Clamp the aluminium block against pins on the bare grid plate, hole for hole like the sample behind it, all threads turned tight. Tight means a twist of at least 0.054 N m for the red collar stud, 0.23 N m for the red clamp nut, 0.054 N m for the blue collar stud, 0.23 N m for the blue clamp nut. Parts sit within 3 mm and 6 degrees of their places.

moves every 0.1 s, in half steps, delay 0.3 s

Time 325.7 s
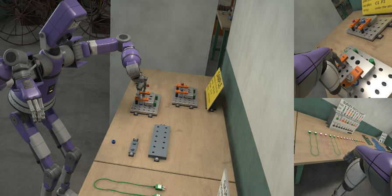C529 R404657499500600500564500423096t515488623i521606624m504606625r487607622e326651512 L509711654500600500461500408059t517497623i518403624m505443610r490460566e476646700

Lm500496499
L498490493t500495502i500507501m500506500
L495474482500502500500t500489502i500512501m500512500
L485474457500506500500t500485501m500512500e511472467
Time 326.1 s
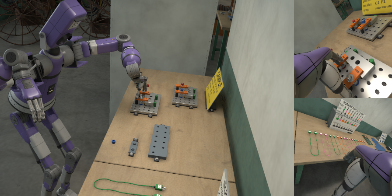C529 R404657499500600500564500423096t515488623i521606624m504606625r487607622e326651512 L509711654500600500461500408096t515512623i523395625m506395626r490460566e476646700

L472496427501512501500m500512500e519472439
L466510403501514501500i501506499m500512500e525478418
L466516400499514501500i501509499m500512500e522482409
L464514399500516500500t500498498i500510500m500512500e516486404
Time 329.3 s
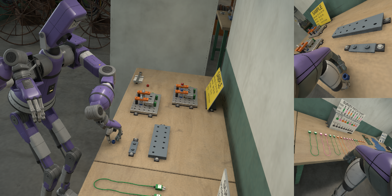C529 R404657499500600500564500423096t515488623i521606624m504606625r487607622e325651512 L477731557499600500422499438029t515475624i524431625m506432625r490460566e461667614

Lt500497500i500503500m500503500
Lt500495500i500505500m500505500
Lt499495500i500505500m500505500
Lt499495500i500505500m500505500
Lt500496500i500505500m500505500
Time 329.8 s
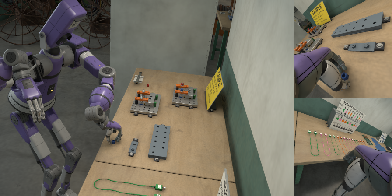C529 R404657499500600500564500423096t515488623i521606624m504606625r487607622e325651512 L477732557500600500422500438025t516473624i524433625m506433625r490460566e461668615

Lt500496500i500505500m500505500
Lt500500499i500505500m500501500
Li500506500
L500502500t500495499i500501499m500503499
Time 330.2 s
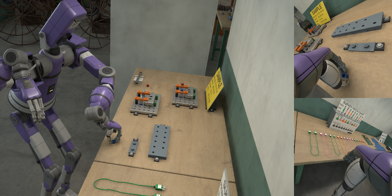C529 R404657499500600500564500423096t515488623i521606624m504606625r487607622e325651512 L477732557500600500422500438014t515468625i524439626m506439626r490460566e461668615

Lt501489498i499502499m500505498r500500498
L500496503i499500499m500505498r500500497
L502478510t501490498i499503499m500506498r500500497
L508462524t500491497r500500497
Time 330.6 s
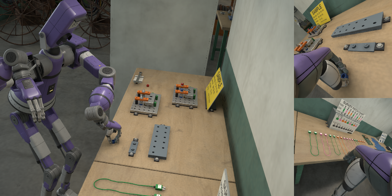C529 R404657499500600500564500423096t515488623i521606624m504606625r487607622e325651512 L477732557500600500422500438012t515469624i524444626m506440626r490460566e461668615

L520464555m499507497r500500497
L532470585r500500497e561458573
L537474600500498500500t500490497r500500497e560436583
L534476600t500489497i499504498m500507497r500499497e549448586
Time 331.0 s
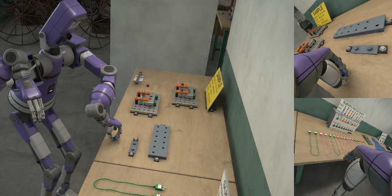C529 R404657499500600500564500423096t515488623i521606624m504606625r487607622e325651512 L477728560500600500422500438010t516466624i523442625m507440626r490460563e464666617

L533476599t500488496i499505498m500508496r500499497e539454588
L534476600t499487496e529438585
L534476600501498501500r500499498e521436588
L534476600501496501500e515458591
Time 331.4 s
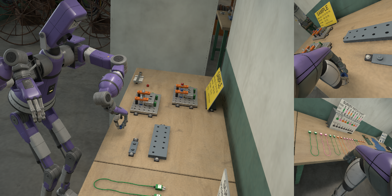C529 R404657499500600500564500423096t515488623i521606624m504606625r487607622e326651512 L485722580500600499422500438009t516466624i523443625m506440626r490460559e476656636

L532478587503486500500r500499499e509478575
L527484575503474500500e505490558
L524486564501466501500e503496548
L521486561501464501500t499492497i500502499m500507497r500499500e499488537
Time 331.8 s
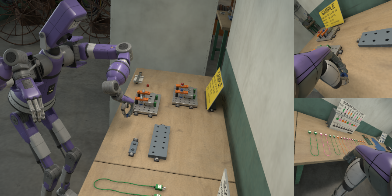C529 R404657499501600500564500423096t515488623i521606624m504606625r487607622e325651512 L492716602500600499423500437009t515466624i523443625m506440625r490458556e481644656

L522482560501462499500e496474531
L521486561500462500500e495478536
L521486561500462500500t499491498
L523484561500462500500
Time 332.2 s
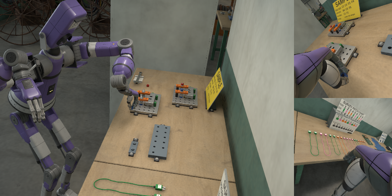C529 R404657499500600500564500423096t515488623i521606624m504606625r487607622e326651512 L497713617500600500439500420009t515466624i523443625m506440625r490457556e482642667

Re500502500 L522488560501464501500e494486534
L520486558503464500500e491478532
L521484561501462499500e491488537
L521484561500464500500e491496540
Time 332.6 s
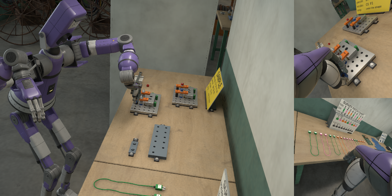C529 R404657499500600500564500423096t515488623i521606624m504606625r487607622e325651512 L503710632500600499468499405010t515466624i524443624m506440625r490457556e481638678

L522486560500464500500
L520492558501464501500
L515508540501476501500
L508524524501486499500
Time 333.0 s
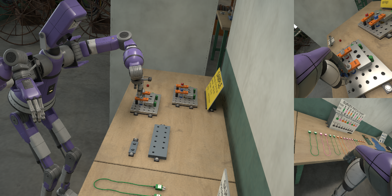C529 R404657499500600500564500423096t515488623i521606624m504606625r487607622e326651512 L508706646500600499496499400010t515466624i524443624m506440625r490457556e479637686

L502518510
L500506503
hold
hold
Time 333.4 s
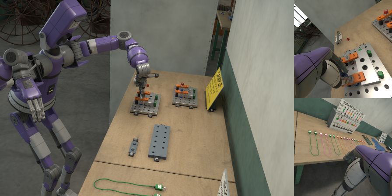C529 R404657499500600500564500423096t515488623i521606624m504606625r487607622e326651512 L510708653500600500513500401010t515466624i524443624m506440625r490457556e478639689

L501508499
L503516497
L503520500499500501500
L501518501
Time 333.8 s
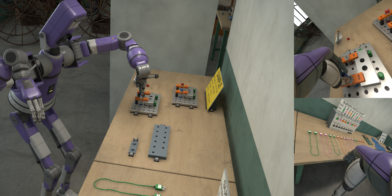C529 R404657499500600500564500423096t515488623i521606624m504606625r487607622e326651512 L510709654500600500513500401010t515466624i524443624m506440625r490457556e478639689

L500510500500500500500
hold
hold
L500500500500542500500
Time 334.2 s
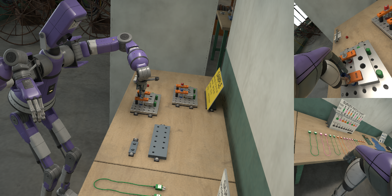C529 R404657499500600500564500423096t515488623i521606624m504606625r487607622e326651512 L511713654500600500513500401010t515466624i524443624m506440625r490457556e479641688

L500500500500586500500e485486538
L500500500500602500500t498490497i500501500
L501500501500598500500t498488496i500502500m500508497e474490560
L500502503500600500500t498487496e466512577
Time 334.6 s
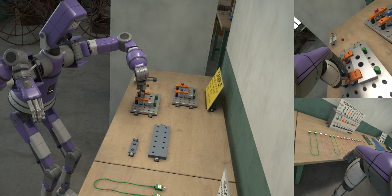C529 R404657499500600500564500423096t515488623i521606624m504606625r487607622e326651512 L511713654500600500490500400009t515466624i524443624m506440625r490457556e479641690

L499502501499600501500t499486495i499503499e457538593
L500500503497598500500i499502499m499508496
L502502504499598499500
L502502504499602499500
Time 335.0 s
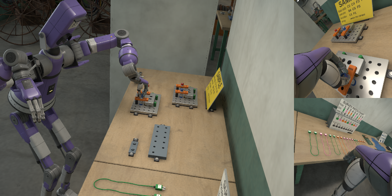C529 R404657499500600500564500423096t515488623i521606624m504606625r487607622e326651512 L511713653499600500423500436009t515466624i524444625m507441625r490457556e473640703

L502500504500602500500
L503500505500596500500
L504500504497588500500
L504500504497584500500
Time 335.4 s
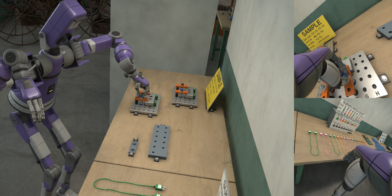C529 R404657499500600500564500423096t515488623i521606624m504606625r487607622e326651512 L510713653499600500400499507009t516466624i523444625m506441625r490457556e460648722

L506500505497580500500
L507500504499578501500
L507500504499578501500t496486495
L507500501497578500500
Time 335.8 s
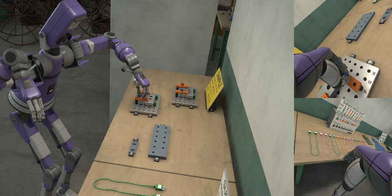C529 R404657499500600500564500423096t515488623i521606624m504606625r487607622e326651512 L510713653500600501426499567009t516466624i524443625m506441625r490457556e451653731

L507500501497580500500
L507500501499592501500
L508500500499600501500
L507500498499598501500t495488496i499504499m500508497
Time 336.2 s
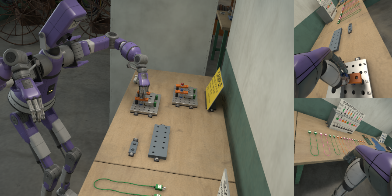C529 R404657499500600500564500423096t515488623i521606624m504606625r487607622e326651512 L510713654500600501477499597009t517466624i524443625m506441625r490457556e454652728

L507500498499598501500
L505500497499600501500e559496413
L505500497500602500500
L504500496500600500500e542490414
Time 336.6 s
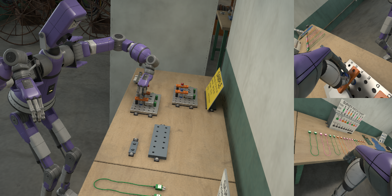C529 R404657499500600500564500423096t515488623i521606624m504606625r487607622e326651512 L510713654500600500549500587009t517465624i524442625m506440625r490457556e466651716

L504500496500600500500
L504500496501600501500t494488496m500509496e526494429
L502500494501600501500
L501500496500602500500e512486457
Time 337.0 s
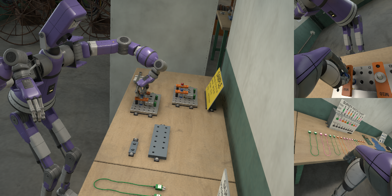C529 R404657499500600500564500423096t515488623i521606624m504606625r487607622e325650512 L511713654500600499598500518009t516465624i524442625m506440626r490457556e478650695

L501500496500578500500
L500500494501538501500
Lt498488496m499511496
hold
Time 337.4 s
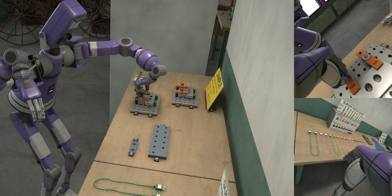C529 R404657499500600500564500423096t515488623i521606624m504606625r487607622e326651512 L511713654500600499589500455009t513465624i523443625m507439626r490457556e480648687

hold
L498500496500496500500t499494498i500501500m500505498
L498500496500494500500t500499500i500499500m501500500
L498500496500494500500t500501500m500499500
L500500497500486500500t500502500i500498500m500499500
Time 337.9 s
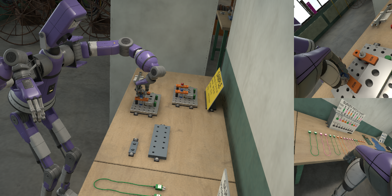C529 R404657499500600500564500423096t515488623i521606624m504606625r487607622e325650512 L511713654500600500585500447009t513465624i523443625m506439626r490457556e481647685

L500500497500452500500t499502500i500498500m500498500
L500500497500416500500t500503500i500498500m500498500e494510524
L500500500500402500500t500505500i499493500m500495499r500502504
L500500500500396500500t501505500i499493499m500496499r500501505e482506556
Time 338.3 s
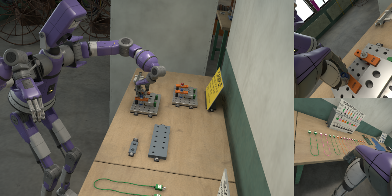C529 R404657499500600500564500423096t515488623i521606624m504606625r487607622e325650512 L511713654500600500593500463015t513468624i524440625m506436626r490457556e480648687

L500498500500398500500m500498499r500501505
L500500500500400500500t501501500i500499500r500501505e465498576
L499502501499398501500m500501500r500501505
L499500501499398499500t501500500r500501504
